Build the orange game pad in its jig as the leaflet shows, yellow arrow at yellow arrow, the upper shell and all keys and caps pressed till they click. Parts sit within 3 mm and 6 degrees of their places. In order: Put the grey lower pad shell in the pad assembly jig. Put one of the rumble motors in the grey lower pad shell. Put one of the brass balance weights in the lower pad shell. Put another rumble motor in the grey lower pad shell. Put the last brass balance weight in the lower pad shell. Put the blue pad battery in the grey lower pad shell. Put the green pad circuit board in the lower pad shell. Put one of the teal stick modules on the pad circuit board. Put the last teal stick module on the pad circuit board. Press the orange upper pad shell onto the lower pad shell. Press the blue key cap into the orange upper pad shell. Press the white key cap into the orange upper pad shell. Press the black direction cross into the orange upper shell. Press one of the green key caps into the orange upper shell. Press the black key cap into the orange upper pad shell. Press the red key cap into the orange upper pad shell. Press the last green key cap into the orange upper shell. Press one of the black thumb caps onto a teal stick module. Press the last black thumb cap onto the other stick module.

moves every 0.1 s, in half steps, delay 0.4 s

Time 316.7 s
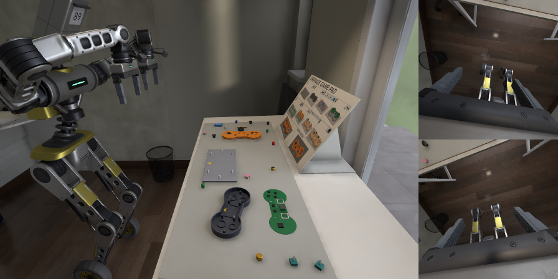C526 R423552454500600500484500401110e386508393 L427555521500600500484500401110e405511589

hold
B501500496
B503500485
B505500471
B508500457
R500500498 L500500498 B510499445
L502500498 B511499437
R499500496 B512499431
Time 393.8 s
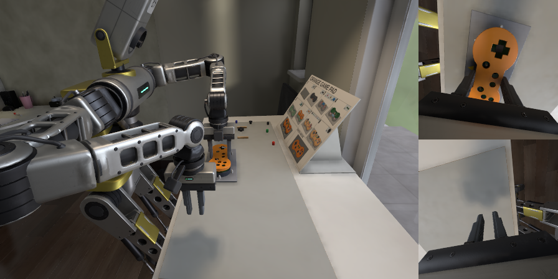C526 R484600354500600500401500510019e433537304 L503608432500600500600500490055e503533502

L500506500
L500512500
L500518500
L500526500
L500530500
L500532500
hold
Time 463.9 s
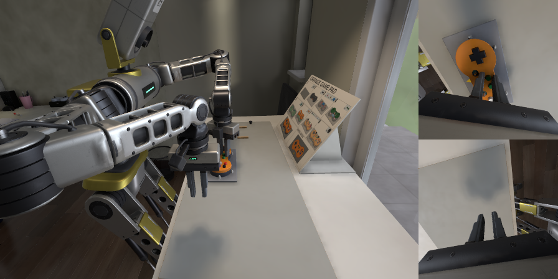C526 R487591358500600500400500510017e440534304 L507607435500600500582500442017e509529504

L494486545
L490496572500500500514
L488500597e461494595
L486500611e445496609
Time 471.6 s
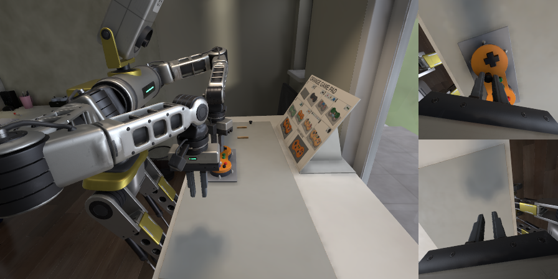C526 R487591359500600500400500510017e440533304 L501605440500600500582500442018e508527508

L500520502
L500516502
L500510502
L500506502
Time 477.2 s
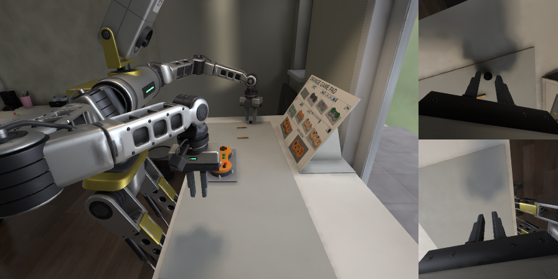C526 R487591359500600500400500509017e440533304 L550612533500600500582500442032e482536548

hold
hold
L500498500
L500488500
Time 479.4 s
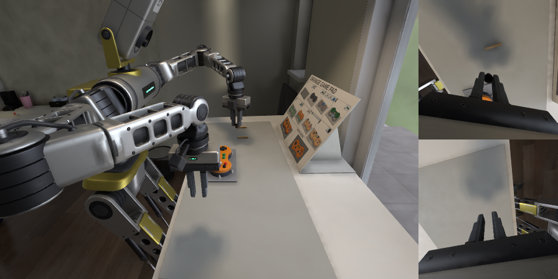C526 R487591359500600500400500510017e440533304 L524595477500600500581500442018e492524537

L450500394e533490396
L458502409e523496408
L467504428e513500425
L477510453
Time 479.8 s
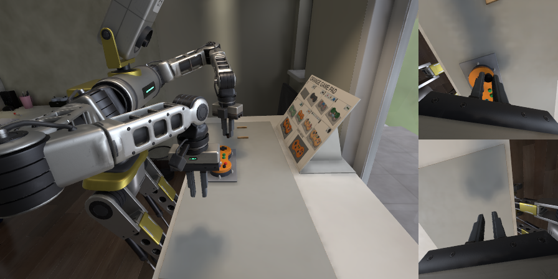C526 R487591359500600500400500509017e440533304 L511595449500600500581500442018e503521518

L488516473
L496516488
L500510498
L500506500
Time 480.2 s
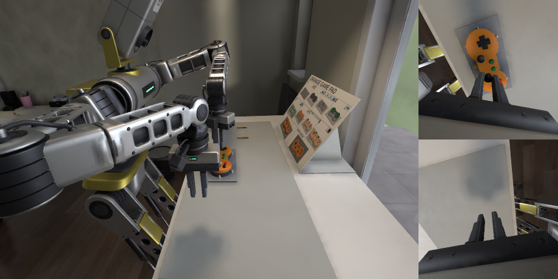C526 R487591358500600500400500510017e440533304 L502595429500600500582500442018e509520498

hold
L500500500
hold
hold
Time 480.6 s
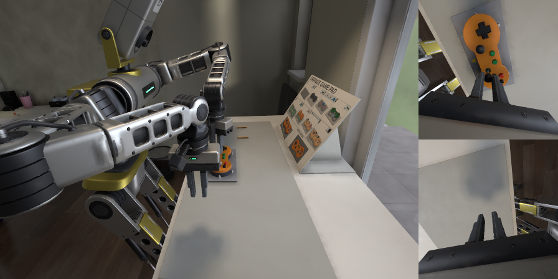C526 R487591359500600500400500509017e440533304 L500598425500600500582500442018e509521494

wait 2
L500502500
L500508500
L500514500
L500520500
L500522500
L500520500
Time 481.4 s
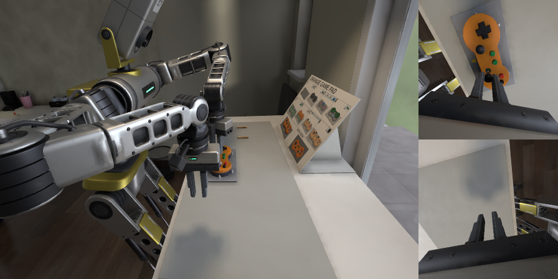C526 R487591358500600500400500510017e440533304 L500599425500600500582500442018e510522494

L500514500
L500510500
hold
hold
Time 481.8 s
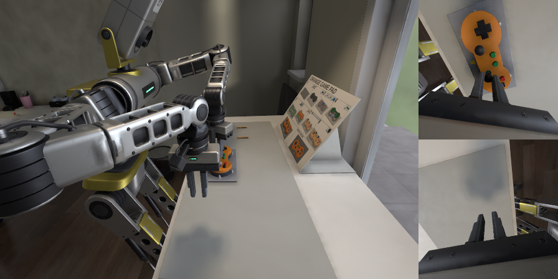C526 R487591358500600500400500510017e440533304 L500602425500600500582500442018e510524493

L500508500
L500514500
L500518502
L500522502
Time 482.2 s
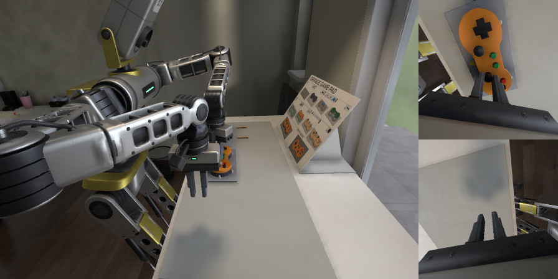C526 R487591359500600500400500510017e440533304 L500605425500600500582500442018e510525493

hold
hold
L500516502
L500510502
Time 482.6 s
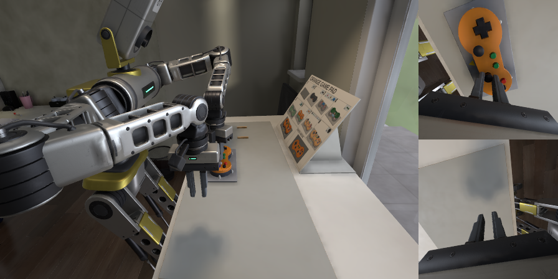C526 R487590359500600500400500509017e440533304 L500605425501600500581499442018e510525492

L500506502
L500502502
hold
hold
L500502502500500502510
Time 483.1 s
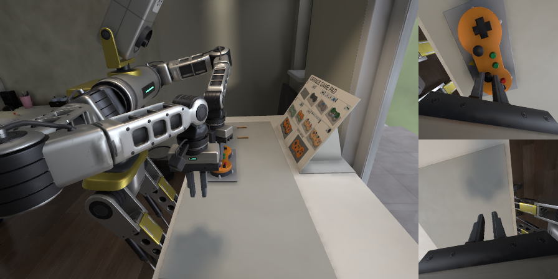C526 R487591359500600500400500510017e440534304 L500605425500600500581499442018e510525492

L500502502500500502508
hold
hold
L498496500
L500490500
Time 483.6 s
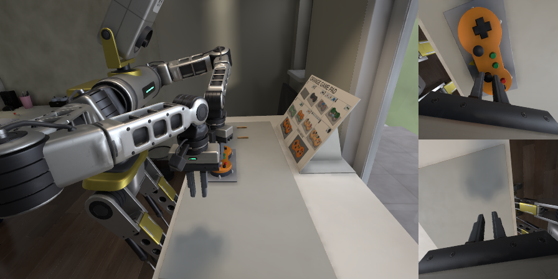C526 R487591358500600500400500510017e440533304 L500605425500600500581500442028e510526493

L501476504
L497462508
L493448523
L488436542
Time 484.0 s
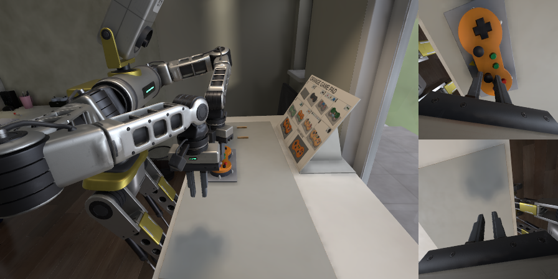C526 R487591358500600500400500510017e440533304 L500605425499600500581500442026e510526493

L483434563500500500534e476456568
L480444582
L478458586
L479474578
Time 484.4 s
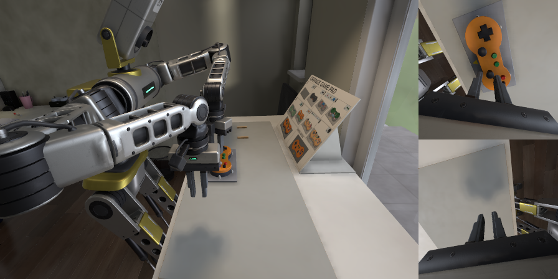C526 R487591358500600500400500510017e440533304 L499597428499600500581500442026e509521497

L484486559
L489496538
L495500519502500500500
L497502507
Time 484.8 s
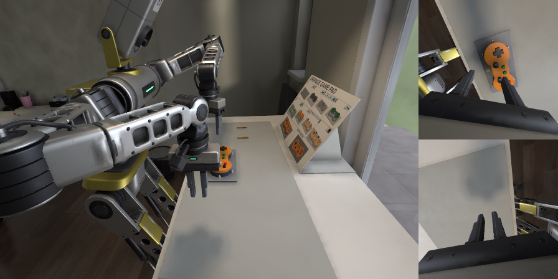C526 R487591359500600500400500510017e440533304 L495584444500600499581500442060e502514515

hold
L500500500
hold
hold
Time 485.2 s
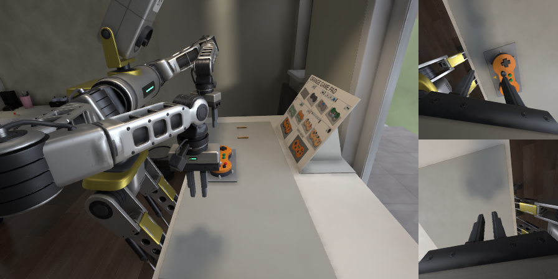C526 R487591359500600500400500510017e440533304 L493582453500600500581500442060e498514525

hold
hold
hold
hold
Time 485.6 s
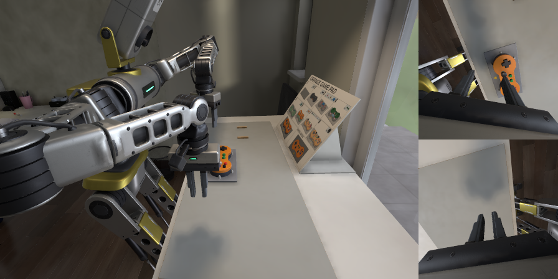C526 R487591358500600500400500510017e440533304 L492583454500600500581500442060e498514525

hold
hold
hold
hold
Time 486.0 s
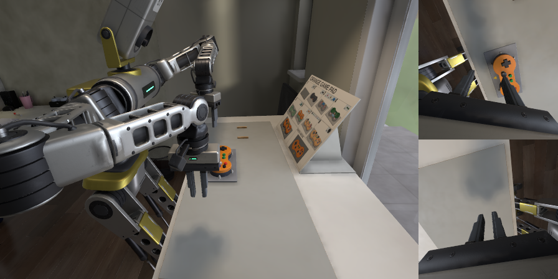C526 R487591359500600500400500510017e440533304 L492583454500600500581500442060e498514525

done
